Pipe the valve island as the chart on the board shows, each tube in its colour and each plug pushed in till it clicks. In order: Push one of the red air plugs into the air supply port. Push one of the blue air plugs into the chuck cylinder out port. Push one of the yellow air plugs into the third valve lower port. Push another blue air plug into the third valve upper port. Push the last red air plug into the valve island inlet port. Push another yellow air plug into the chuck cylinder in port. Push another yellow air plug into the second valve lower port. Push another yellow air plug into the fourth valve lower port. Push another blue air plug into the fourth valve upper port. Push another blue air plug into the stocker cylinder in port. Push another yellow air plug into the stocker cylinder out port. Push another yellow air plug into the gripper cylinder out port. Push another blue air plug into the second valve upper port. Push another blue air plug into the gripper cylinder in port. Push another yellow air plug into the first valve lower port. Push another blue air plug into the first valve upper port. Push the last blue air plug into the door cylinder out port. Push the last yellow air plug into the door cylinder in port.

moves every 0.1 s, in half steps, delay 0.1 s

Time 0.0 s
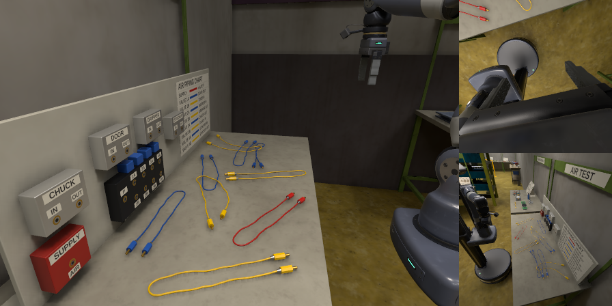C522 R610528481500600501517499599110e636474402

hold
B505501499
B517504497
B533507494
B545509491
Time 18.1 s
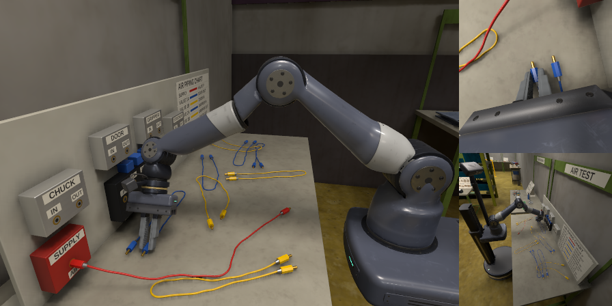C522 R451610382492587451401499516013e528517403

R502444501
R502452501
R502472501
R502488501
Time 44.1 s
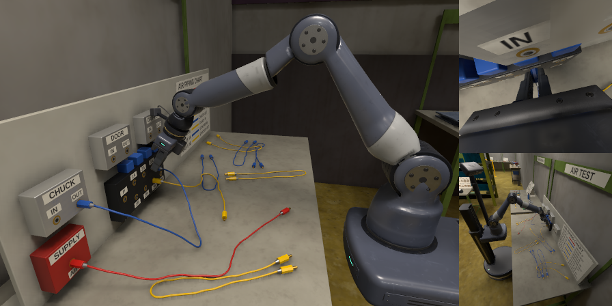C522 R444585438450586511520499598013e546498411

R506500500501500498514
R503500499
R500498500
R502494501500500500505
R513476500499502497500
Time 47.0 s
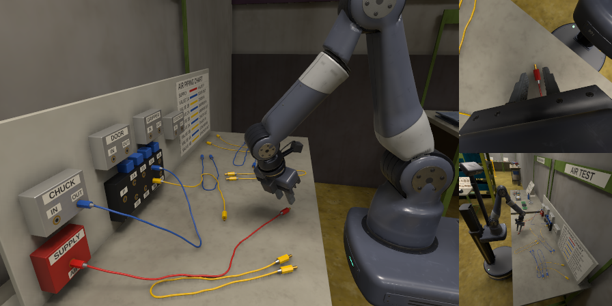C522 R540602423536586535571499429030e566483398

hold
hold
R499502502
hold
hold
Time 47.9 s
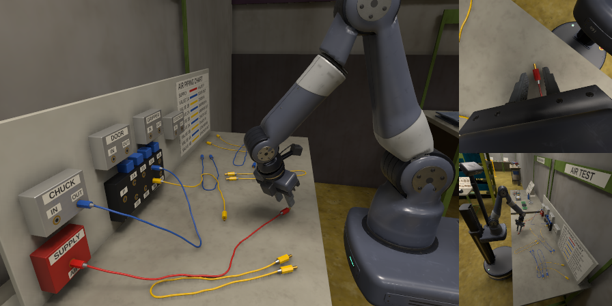C522 R540608423538586534568499426030e561485399

R501538503
R502520501
hold
R502500501
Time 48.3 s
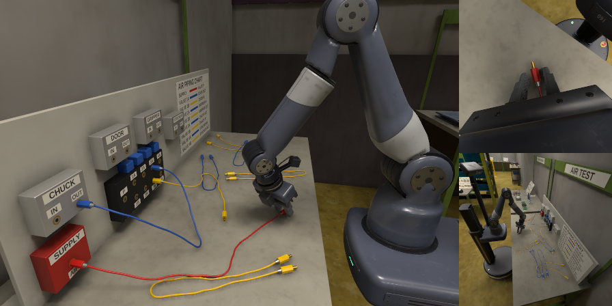C522 R540613424538586533567499426030e557488400

R502500501500500500470
hold
hold
hold
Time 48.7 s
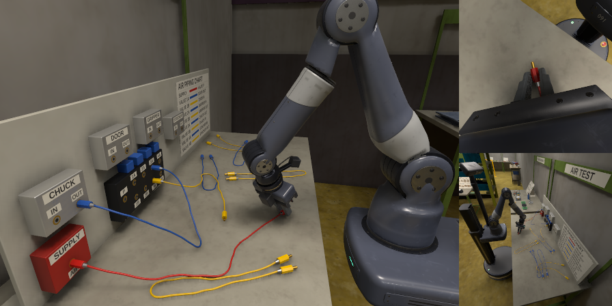C522 R540613424538586533567499425013e556488400

hold
hold
R500494500
R500476500
R502456501
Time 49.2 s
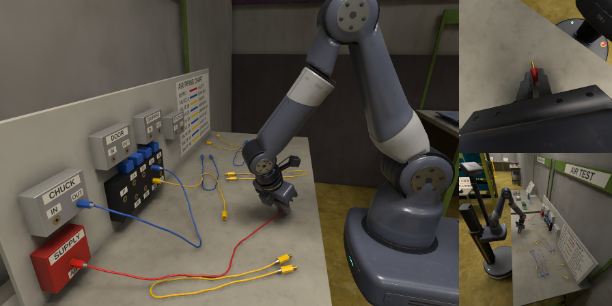C522 R540611424538586533567499425013e558487400

R502448501
R502454501
R500472500
R502490501
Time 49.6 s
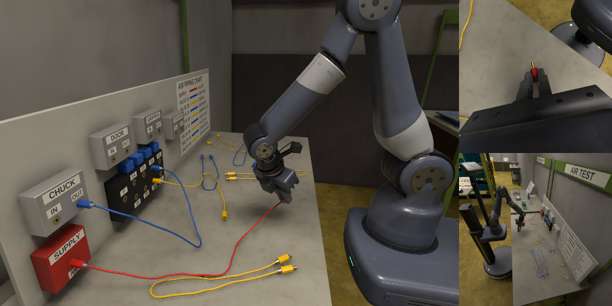C522 R540602423538586533567499425013e566483399

hold
hold
hold
R477494494500484500500
R450486486499466502500
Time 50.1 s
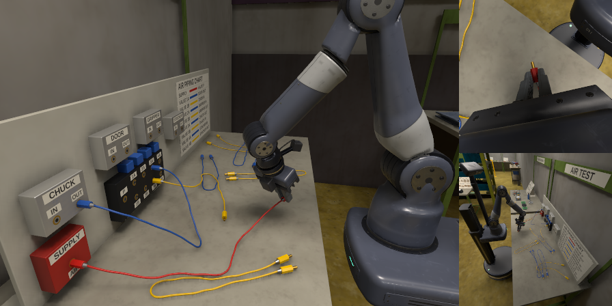C522 R540602423538586534568499426013e566483398

R423480479499448502500
R406476473500436500500
R396474470500428500500
R396474470497428501500
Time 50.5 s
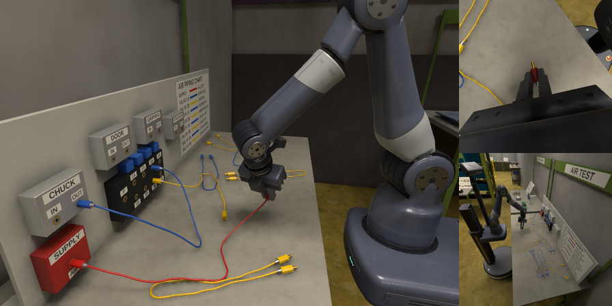C522 R519596417518586547594499466013e565483392

R396474470497428501500
R394474469499426502500
R394472469499426502500
R396472470499428502500
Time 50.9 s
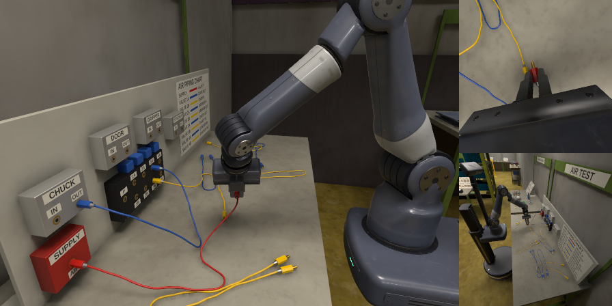C522 R496591410491587549598499520013e564484389

R394472471499426502500
R394474471497426501500
R396474472497428501500
R394472471499426502500
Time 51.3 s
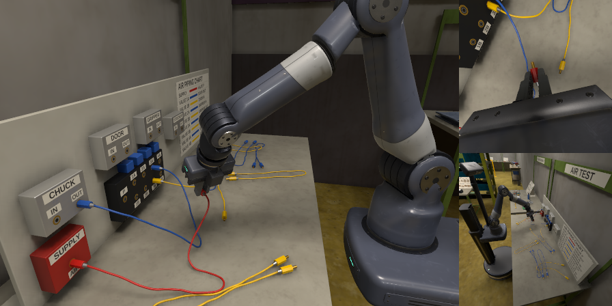C522 R476586404469587539578499563013e561486389

R394474469499428502500
R399482473497432501500
R410506481497442501500
R427532486499456502500
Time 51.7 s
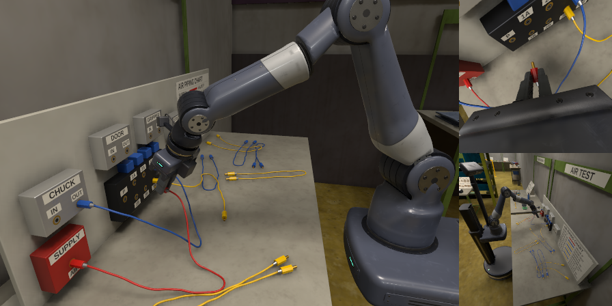C522 R453581398454587519536499593013e552491392

R454546493499474502500
R477544499
R494528504
R501508504500500500500
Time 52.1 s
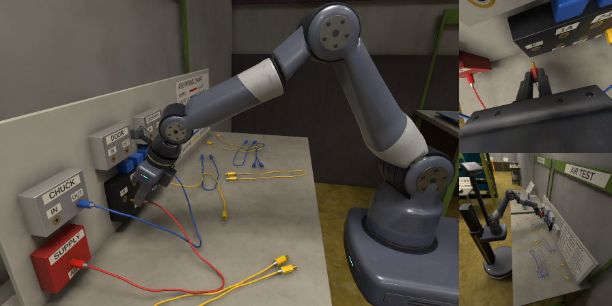C522 R444591396451587511520499598013e545497392

hold
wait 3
R504498501
hold
R504496501
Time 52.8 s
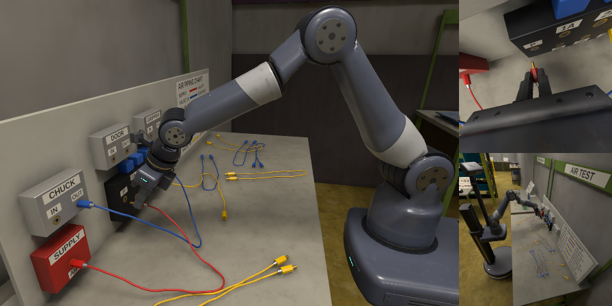C522 R444591397452587511520499598013e545497392

hold
hold
hold
R497500509499500497500
R490500518497500495500
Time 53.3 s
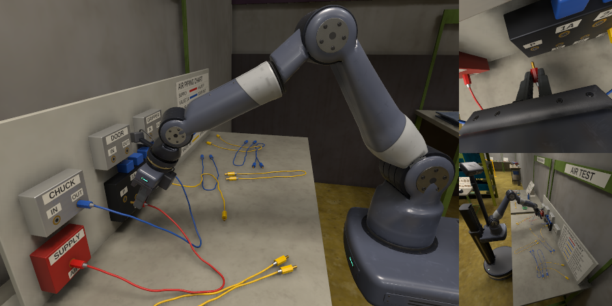C522 R444591397452587511520499598013e544497393

R485498520
R486498516499500497500
R487498508
R488498504
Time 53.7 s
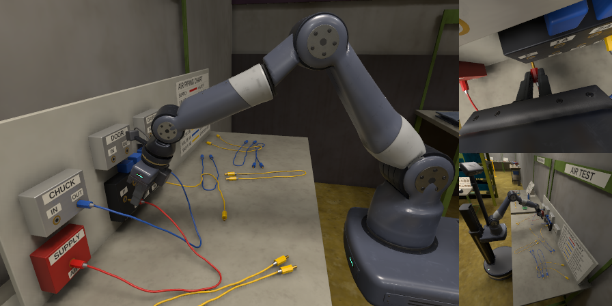C522 R441591400455589510520500598013e542500395

R488498504
R488498504
R492498504
hold
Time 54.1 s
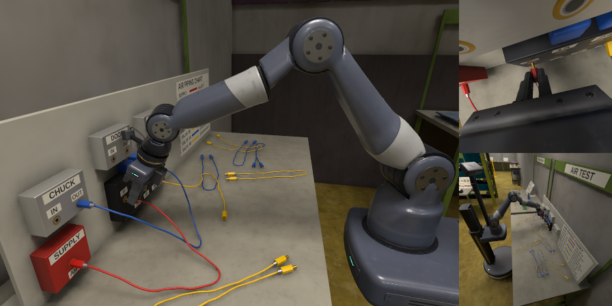C522 R438590401455589510520500598013e540501395

hold
hold
R492500504
R487500506
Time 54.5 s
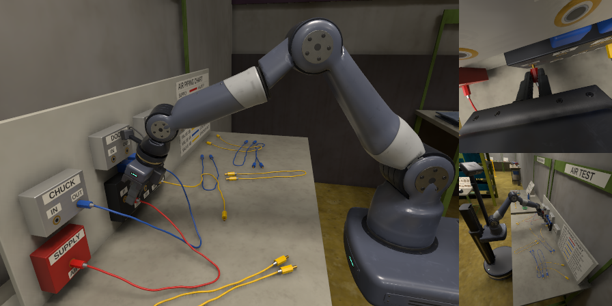C522 R437590401455589510520500598013e540502395

R484500505
R481500506
R485500506501500503500
hold
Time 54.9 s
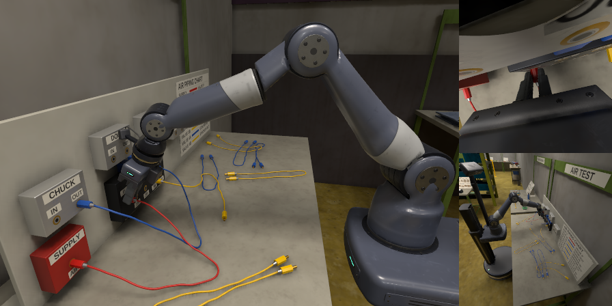C522 R436590401455589510520499598013e538503395

R497500503
R506500502
R508500501
hold
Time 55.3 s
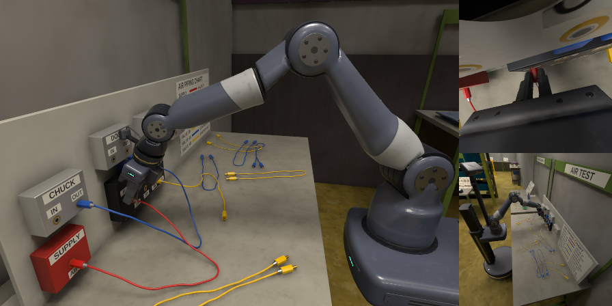C522 R436590401454588510520499598013e539502395

hold
R503500503501500498515
R501500503501500498513
hold
R503496503498500499517
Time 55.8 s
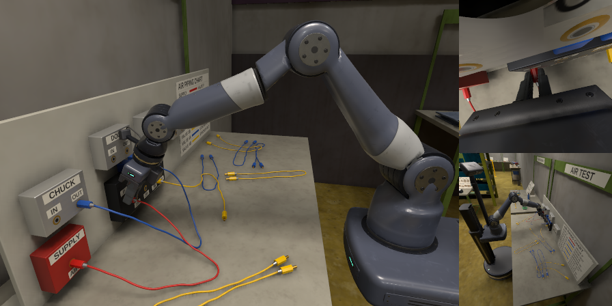C522 R436590401454588510520499598013e539502395

R512476502499498496500
R525452502499494489500
R542438506498478468500
R559444513495456450500
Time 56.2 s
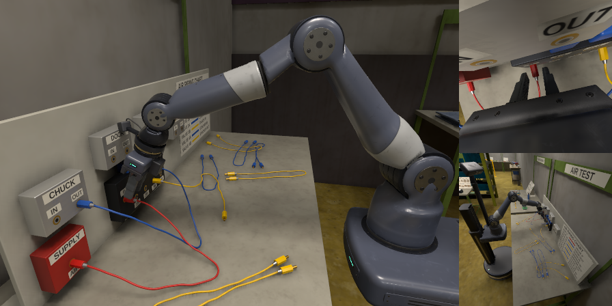C522 R443581402469595505508498600030e541500396

R577468521498432455500
R592494526501416471500
R600512529503408484500
R601520531502406494500
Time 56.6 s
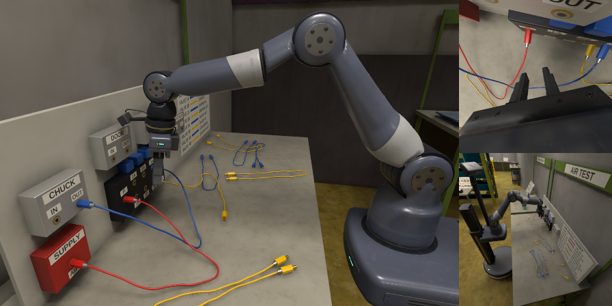C522 R462581408489599494448499585030e546496401

R603526532500406500500
R603528532497406503500
R599532531490408505500
R597538530480410508500
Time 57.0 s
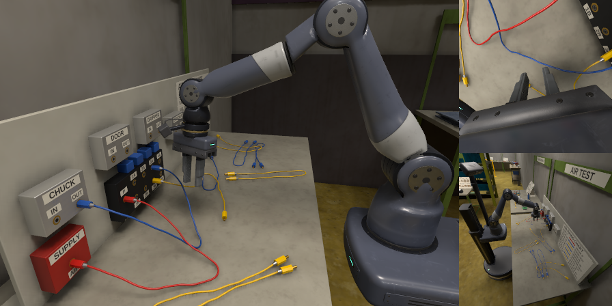C522 R481587414493599485408500540030e557489406

R582550525461424508500
R565560519448440506500
R540560513457462503500
R522552505474482502500
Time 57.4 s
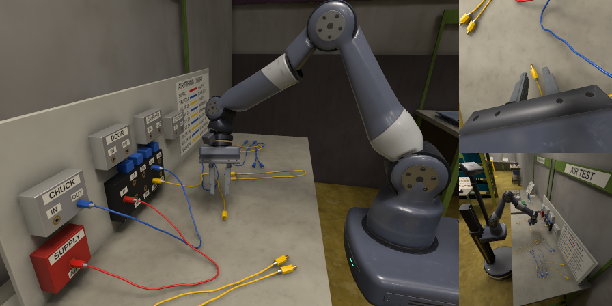C522 R495599418501589454400500496030e553494418

R508530501489494501500
hold
hold
hold
hold
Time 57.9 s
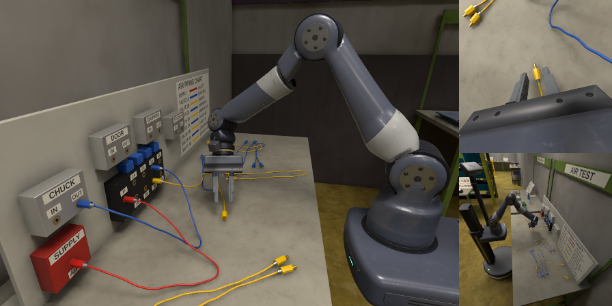C522 R496603418503587450400499494030e551497420

hold
R501500498
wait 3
R503514499500502500500
R505528497
